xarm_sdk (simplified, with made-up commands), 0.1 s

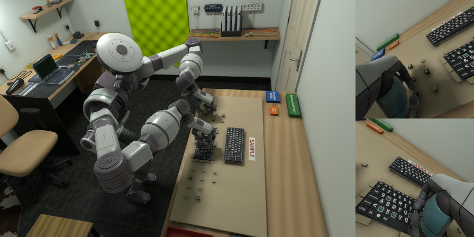R 630 -188 35, 0 0 -100, 99 -12 0, 0, tips 24 43 134, 27 72 136, 9 55 79. L 607 55 29, -1 -1 -100, -100 -7 1, 5, tips 24 -40 133, 26 -76 135, 9 -55 93. Camera 779 -1048 964, -24 72 -65, 97 21 -11
right.set_servo_cartesian([630.4, -187.9, 35.3, -180.0, 0.3, 83.4])
right.set_gripper_position(3)
right.move_thumb(24.4, 42.7, 133.7)
right.move_index(27.0, 71.9, 136.1)
right.move_middle(9.0, 55.2, 79.1)
left.set_servo_cartesian([607.0, 55.3, 28.6, 179.5, -0.4, -86.0])
left.set_gripper_position(38)
left.move_thumb(23.9, -39.8, 132.9)
left.move_index(26.4, -76.3, 135.5)
left.move_middle(9.0, -54.8, 92.6)

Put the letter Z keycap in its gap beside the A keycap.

right.set_servo_cartesian([631.0, -185.1, 25.3, -180.1, 0.0, 83.5])
right.set_gripper_position(0)
right.move_thumb(25.1, 47.8, 131.6)
right.move_index(27.8, 67.1, 133.9)
right.move_middle(9.0, 54.3, 79.7)
left.set_servo_cartesian([606.1, 55.3, 22.6, 179.9, -0.2, -86.1])
left.move_thumb(24.0, -39.9, 132.9)
left.move_index(26.1, -76.9, 135.7)
left.move_middle(9.0, -54.8, 92.8)
